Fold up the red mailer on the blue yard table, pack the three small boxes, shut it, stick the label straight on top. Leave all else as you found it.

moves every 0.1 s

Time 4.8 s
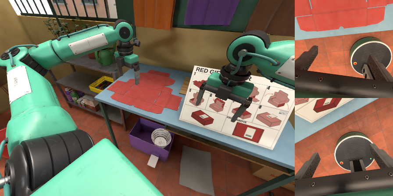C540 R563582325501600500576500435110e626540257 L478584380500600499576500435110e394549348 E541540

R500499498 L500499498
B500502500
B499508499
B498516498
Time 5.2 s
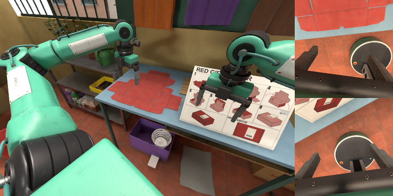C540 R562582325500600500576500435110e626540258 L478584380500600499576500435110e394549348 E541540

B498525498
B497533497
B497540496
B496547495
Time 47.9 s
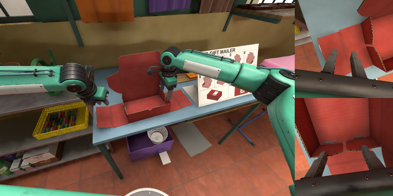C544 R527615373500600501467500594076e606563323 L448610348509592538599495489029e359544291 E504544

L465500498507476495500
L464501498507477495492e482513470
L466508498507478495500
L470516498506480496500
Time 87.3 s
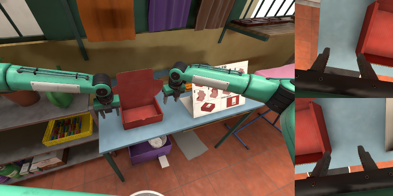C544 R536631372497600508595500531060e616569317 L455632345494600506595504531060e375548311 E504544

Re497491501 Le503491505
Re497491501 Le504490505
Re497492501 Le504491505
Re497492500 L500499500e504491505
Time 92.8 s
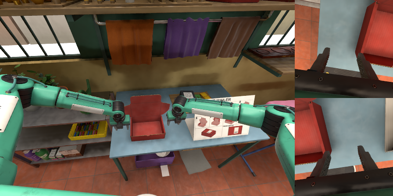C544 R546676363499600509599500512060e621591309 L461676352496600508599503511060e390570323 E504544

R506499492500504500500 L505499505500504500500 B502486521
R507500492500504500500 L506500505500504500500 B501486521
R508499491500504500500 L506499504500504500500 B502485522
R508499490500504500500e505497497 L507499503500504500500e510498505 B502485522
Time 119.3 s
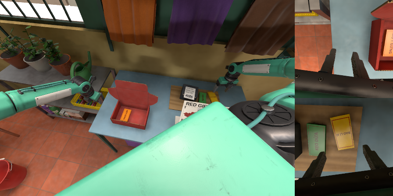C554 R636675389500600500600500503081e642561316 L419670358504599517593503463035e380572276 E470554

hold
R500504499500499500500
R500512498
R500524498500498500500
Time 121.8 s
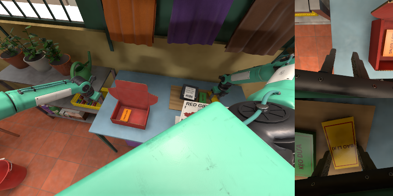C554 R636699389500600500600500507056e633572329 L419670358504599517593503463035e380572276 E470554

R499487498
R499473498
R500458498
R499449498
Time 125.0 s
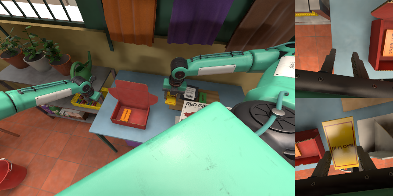C554 R535643346500600500598500480056e626569337 L420670359504599517593503463035e380572276 E470554

R466516465e466517528
R459523477500500500500e456521533
R456527491e451525531
R456529501e451525526
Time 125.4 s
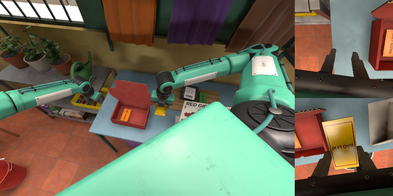C554 R519652336500600500598500480056e609577349 L420671359504599517593503463035e380572276 E470554

R457530506e453524521
R457530508e453524517
R456531508e453524514
R456530509e453522511
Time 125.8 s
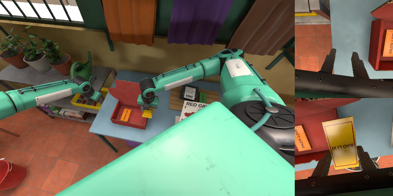C554 R501665339500600499598499480056e590587356 L420670358504599517593503463035e380572276 E470554

R459528508e456521507
R464525508e461518504
R472519506e470513502
R481513504
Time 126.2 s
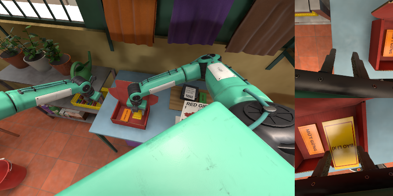C554 R486676342500600499598499480056e574595358 L420671358504599517593503463035e381572276 E470554

R491506501
R497501500
hold
hold
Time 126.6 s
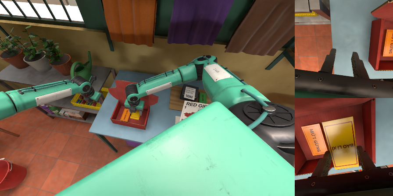C554 R483678343500600500598500480056e572596358 L420671358504599517593503463035e381572276 E470554

R500509501501501500500
R500520502
R501531501
R501536500
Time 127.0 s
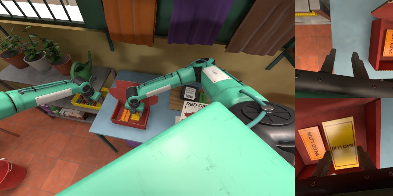C554 R483686344500600500598500479056e571600357 L420671358504599517593503463035e381572276 E470554

R501534499e491515495
R500528499e491512496
R500521499e493509497
R500516499500500500514
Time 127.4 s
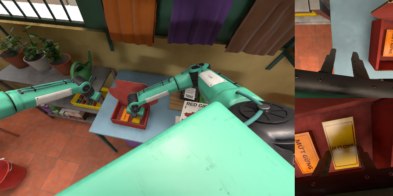C554 R484698344500600500598500479056e568605355 L420670358504599517593503463035e381572276 E470554

R500508499
hold
hold
R500497499
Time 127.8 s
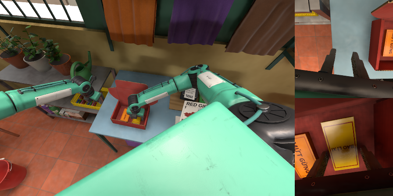C554 R483701344500600500598500479070e567606355 L420670358504599517593503463035e381572276 E470554

R500487499
R500474499
R500460499
R500450499e506477509
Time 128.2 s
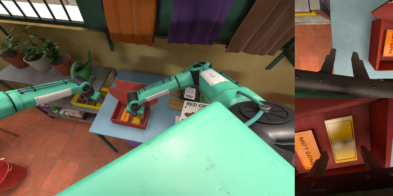C554 R484691344500600500598500479070e570602356 L420670358504599517593503463035e381572276 E470554

R499445499e505474510
R499444499e505475509
R500445498e505476508
R500445499e504476507
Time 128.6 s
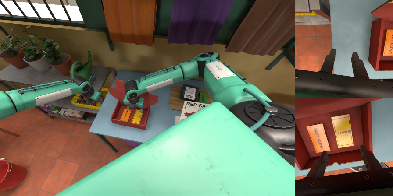C554 R483668344500600500598500479070e573591360 L420670358504599517593503463035e381572276 E470554

R502445499e504476506
R506446497500500500503e508475505
R519455493
R534466490
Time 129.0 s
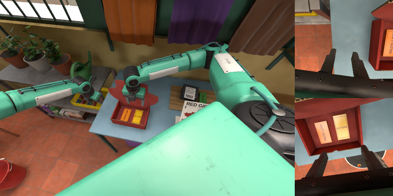C554 R487647343499600501598501479073e578581362 L420670358504599517593503463035e381572276 E470554

R547481491
R552492494
R553498503
R551499513499500499503
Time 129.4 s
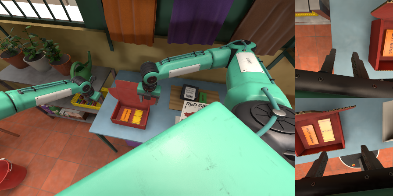C554 R507642342499600501598501479073e599576355 L420670358504599517593503463035e380572276 E470554

R548499522
R545499528e541485475
R544499530e537483475
R544499530
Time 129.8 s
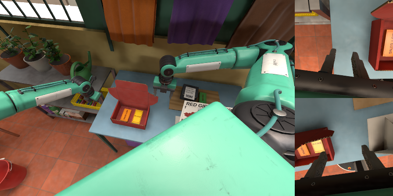C554 R527642353500600500598500479076e618570344 L420670358504599517593503463035e380572276 E470554

R545499528501501500500
R547499526
R549499524
R549499522
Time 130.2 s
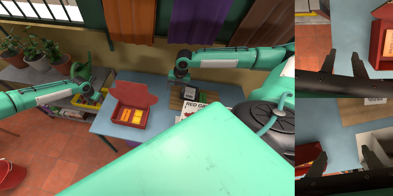C554 R546642365500600500598500478076e631566331 L420671358504599517593503463035e380572276 E470554

R549499519500501500500
R550499518
R551499517500501500500
R552499516500501499500
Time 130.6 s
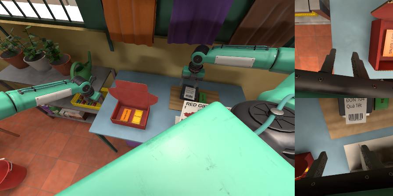C554 R567642374500600500597500477076e640561320 L420671358504599517593503463035e380572276 E470554

R552499516501502499500
R551499517
R551499517500501500500
R551499517500501500500e507499489
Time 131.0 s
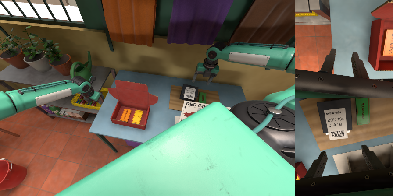C554 R589643382500600500597500476076e644558312 L419671359504599517593503463035e380572276 E470554

R551499516e505501490
R550501516501501500500
R544512513
R534526510500501499500
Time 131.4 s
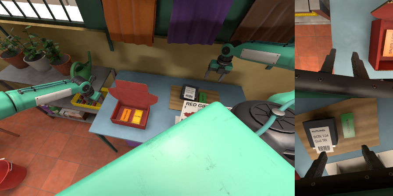C554 R610645389499600500597501474076e646557308 L419670359504599517593503463035e380572276 E470554

R518541506500501499500
R506549502
R500550499
R499544498
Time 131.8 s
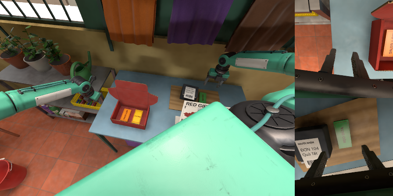C554 R614664391500600500596500474076e643560315 L419670358504599517593503463035e380572276 E470554

R500534498
R500522498
R499510498
R499502498
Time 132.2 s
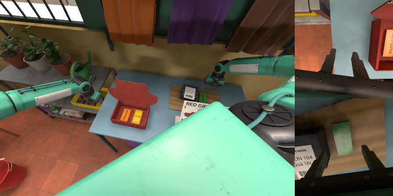C554 R614675391500600500596500474076e640563320 L419670358504599517593503463035e380572276 E470554

hold
hold
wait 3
R499498498
hold
